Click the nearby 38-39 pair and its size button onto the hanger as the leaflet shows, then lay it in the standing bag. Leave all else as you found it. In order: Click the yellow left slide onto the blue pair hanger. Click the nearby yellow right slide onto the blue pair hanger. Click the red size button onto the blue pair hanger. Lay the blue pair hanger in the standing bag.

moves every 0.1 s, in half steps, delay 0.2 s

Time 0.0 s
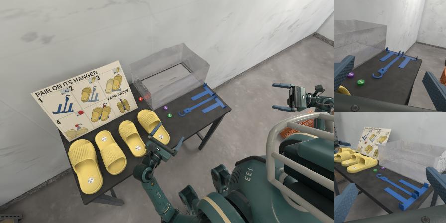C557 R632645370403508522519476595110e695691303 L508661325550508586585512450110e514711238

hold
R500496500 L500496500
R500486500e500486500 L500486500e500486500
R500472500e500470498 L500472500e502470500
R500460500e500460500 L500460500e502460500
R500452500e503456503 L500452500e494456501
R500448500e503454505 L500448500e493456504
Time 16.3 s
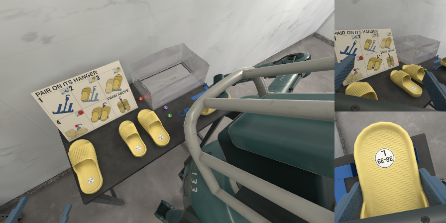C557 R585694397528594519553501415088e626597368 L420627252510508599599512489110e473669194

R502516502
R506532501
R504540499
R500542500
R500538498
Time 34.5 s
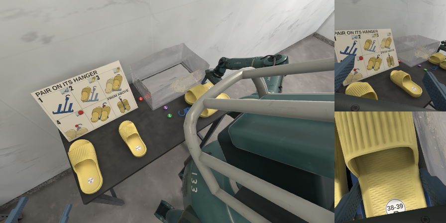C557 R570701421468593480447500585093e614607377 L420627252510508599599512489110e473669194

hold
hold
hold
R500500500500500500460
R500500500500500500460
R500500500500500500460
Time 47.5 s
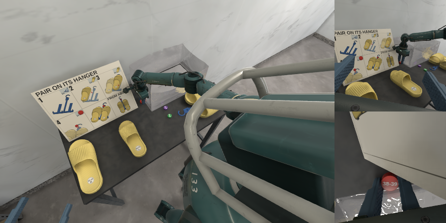C557 R464705398500600500442500581024e532629372 L420627252510507599599512489110e473669194

hold
R499486494
R496470484
R501454467
R510452444
R518460426
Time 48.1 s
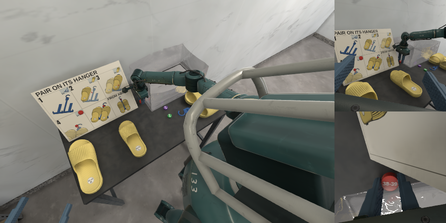C557 R464698392500600500442499581024e535627374 L419627252510507599599512489110e473669194

R522468417500500498500
R533472412
R548476413
R561480418
R571482426
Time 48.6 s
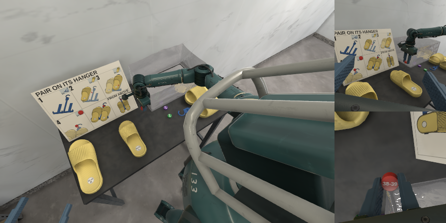C557 R473690369499600501442499581024e545625381 L419627252510507599599512489110e473669194

R585486450
R597490476
R602496508
R601500530
R598502543
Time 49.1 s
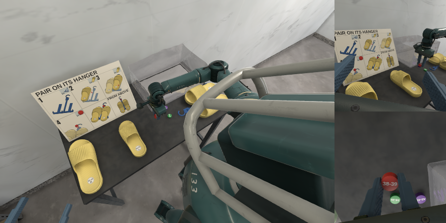C557 R498687362499600500442499581024e565623386 L420627252510507599599512489110e473669194

R595502548500502498500
R594504551
R594504551
R594504551
R589508548
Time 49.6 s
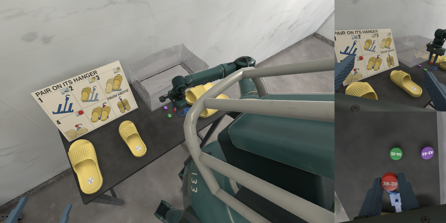C557 R521687374500600500442500582024e593616385 L419627252510507599599512489110e473669194

R572526539
R554544529
R531548518
R510538506
R500520500
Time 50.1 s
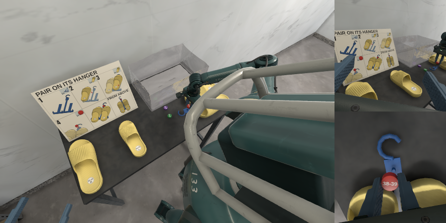C557 R539695383500600500442501582024e607611381 L420627252510507599599512489110e473669194

R500506500
hold
hold
R493508504
R487518505
R488526503
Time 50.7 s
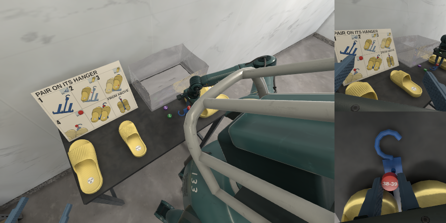C557 R539698384501600500442500582024e606612381 L420627252510508599599512489110e473669194

R495530503
R498530500
R500524500
hold
hold
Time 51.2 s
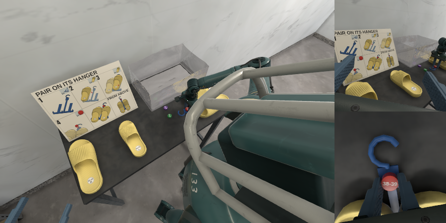C557 R537704384500600500442500582024e603615382 L420627252510507599599512489110e473669194

R502512500
R502502500500500500500
R500492500
R500486500
R500486500
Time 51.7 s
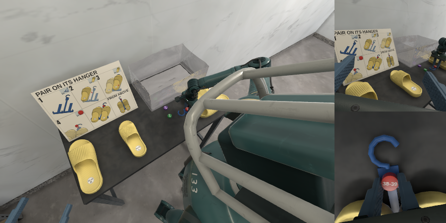C557 R537703384500600500442500582024e603614382 L419627252510508599599512489110e473669194

hold
hold
hold
R500506500
R502512502502500498514
hold
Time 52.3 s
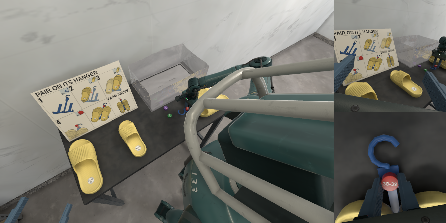C557 R537702384500600500442500582024e604614382 L420627252510508599599512489110e473669194

hold
hold
R500498500
R500484500
R500464500500500500504
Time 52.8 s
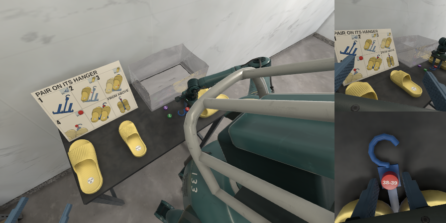C557 R537703384501600500442500582038e603614382 L419627252510508599599512489110e473669194

R504438501498500500500
R513424503498502500517
R532434507497502505500
R549456509495502507525
R558474513495502507500
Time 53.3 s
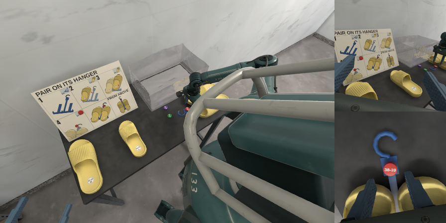C557 R539689385500600500443500582056e611607379 L419627252510507599599512489110e473669194

R561486515494504508524e555470463
R571492517492504510500
R583490520492504512515
R593490522492504512500
R596488523492504512500
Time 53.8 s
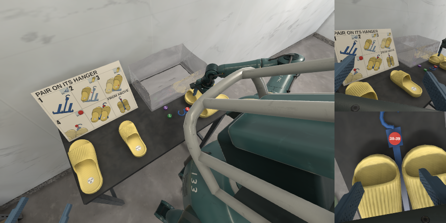C557 R557683389491599494445500584096e627597367 L419627252510507599599512489110e473669194

R589488521492506512500
R580490519494504512500
R561492515496502509500e525498464
R541494511497502505503
R520498506
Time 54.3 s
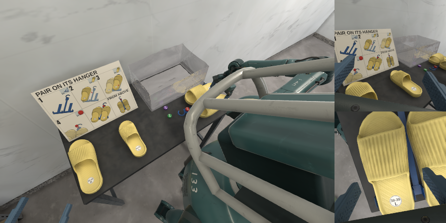C557 R582680394479597488449500586100e638591353 L420627252510507599599512489110e473669194

R506500501498500500500
hold
hold
hold
hold
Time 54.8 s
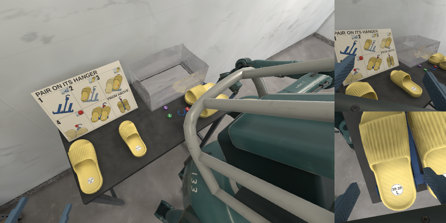C557 R584680395478597487449500586103e638591351 L419627252510508599599512489110e473669194

R500514502500500500497
R500532502
R501550504
R501564504
R500568502
R500564500
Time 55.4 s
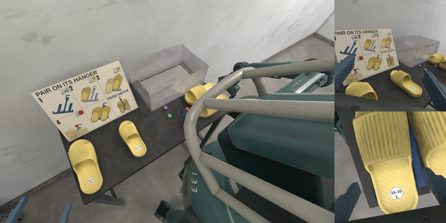C557 R585690396478597487449500586100e636594356 L420627252510508599599512489110e473669194

R500550500
R500532500
R502516502502502500500
hold
R500500500
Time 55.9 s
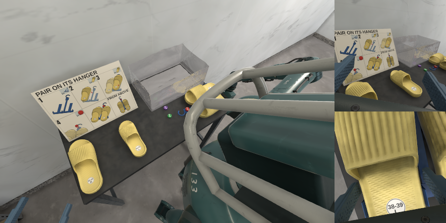C557 R585702396478597487450500586100e632597362 L419627252510508599599512489110e473669194

R500498500500500500460
R500500500500500500460
R500500500500500500460
R498500500500500500460
R500500500500500500490
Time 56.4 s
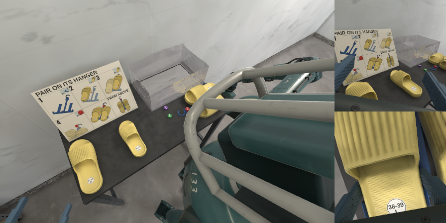C557 R585702396478597487450500587089e632597362 L420627252510508599599512489110e473669194

R500500500500500500490
R500500500500500500490
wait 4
R503482493
R506460488e522488470
R509432486e533482454
R511410485
R509396488
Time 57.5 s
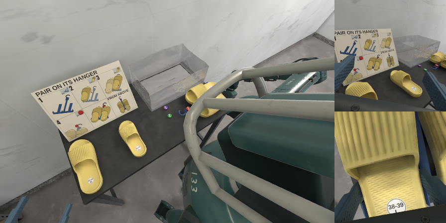C557 R586694394479597487450500587089e636594356 L420627252510508599599512489110e473669194

R506390490
R503388493
R503388493498498502500e515482458
R498388498e511488467
R487394507
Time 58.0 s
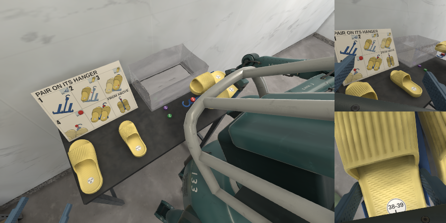C557 R588661391479597487449500586089e642586342 L420627252510508599599512489110e473669194

R461422527
R433454550500498500500
R417484566500496500500
R411502569
R411508567501498504500
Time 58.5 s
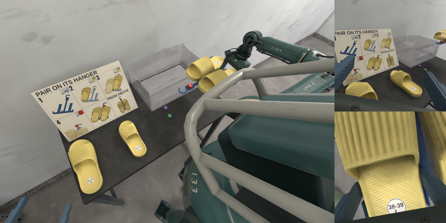C557 R575647401480597486448501586089e636587353 L419627252510508599599512489110e473669194

R411508569503496503500
R412508571
R411510569500498502500
R411508569500496502500
R412508571503496503500e396554558
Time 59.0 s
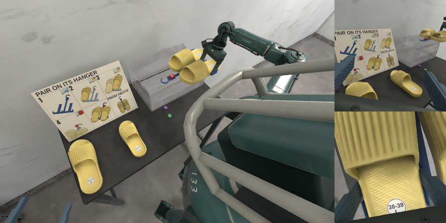C557 R552649420480597485447501585089e616601376 L420627252510508599599512489110e473669194

R417506566e397538544
R425504558502498502500
R442504544502498502500
R462500531
R483498516
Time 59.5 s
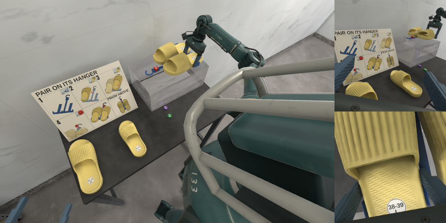C557 R531652435480597484445502583089e589612387 L419627252510508599599512489110e473669194

R495498505502498502500
hold
hold
R499512506501500504500
R500530508
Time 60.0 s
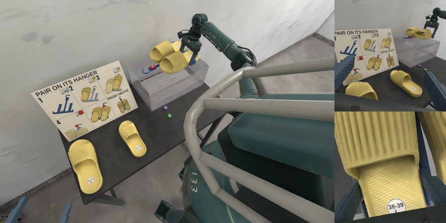C557 R529652437480597485444501583089e585612387 L419627252510508599599512489110e473669194

R499554506501500504500
R499572504
R498584502
R498592500
R498596500
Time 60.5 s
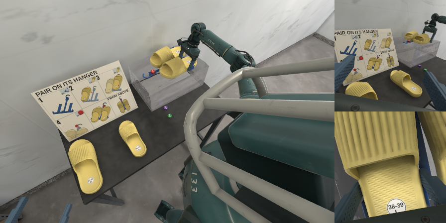C557 R528670439478597486443499583089e585617387 L420627252510508599599512489110e473669194

R500594500
R500588500
R500578500502502502500
R498560500
R500544500
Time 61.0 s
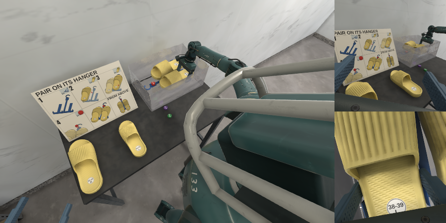C557 R528693439478597486444499583089e581626385 L419627252510508599599512489110e473669194

R500532500
R500524500
R500512502
hold
hold
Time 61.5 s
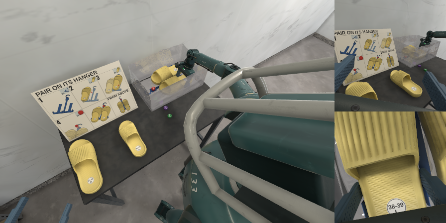C557 R528701439478597487444499583089e578629384 L419627252510508599599512489110e473669194

hold
R500502500
R500502500500500500510
hold
hold
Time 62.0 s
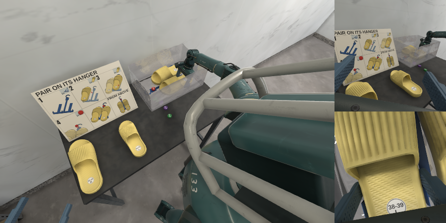C557 R528701439478597486444499583092e578629384 L420627252510507599599512489110e473669194

hold
hold
R500486500
R500468500
R498442500
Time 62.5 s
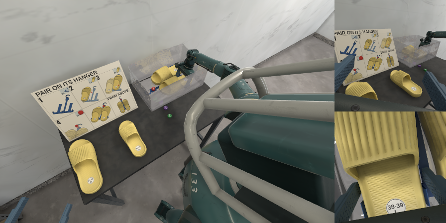C557 R528700439478597486444499583099e578629385 L419627252510508599599512489110e473669194

R500420500
R500404500
R500396500
R500394500
R502394500
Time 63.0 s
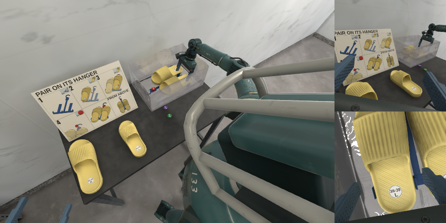C557 R528676439478597487444499583099e585621386 L420627252510507599599512489110e473669194

R511402485500498500500
R523416466
R541444444
R555472426
R561490414
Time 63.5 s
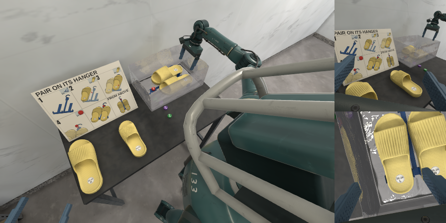C557 R535654430478597487444498583099e596612385 L419627252510507599599512489110e473669194

R562492410
R557492415
R553494424
R540496442e550464458
R528498461e532480470
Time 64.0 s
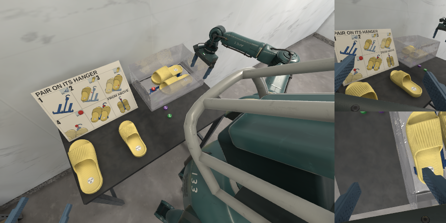C557 R549652410478597488444498583099e621597372 L420627252510507599599512489110e473669194

R514500478e515488484
R506502492498500498500
hold
hold
hold
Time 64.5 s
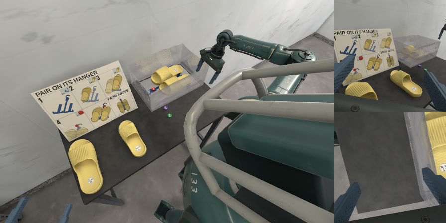C557 R553652404478597487444499583099e625594368 L419627252510507599599512489110e473669194

hold
hold
hold
hold
hold
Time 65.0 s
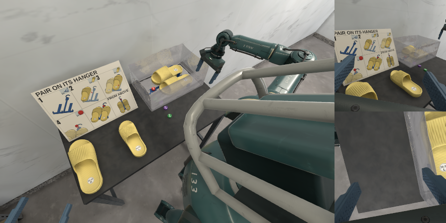C557 R553652404478597486444499583099e625594368 L420627252510508599599512489110e473669194

hold
hold
hold
hold
hold
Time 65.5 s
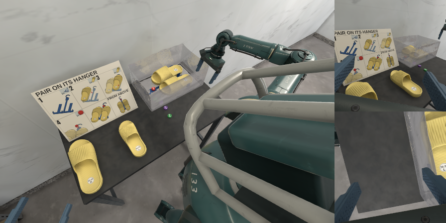C557 R553652404478597486444499583099e625594368 L419627252510508599599512489110e473669194

done
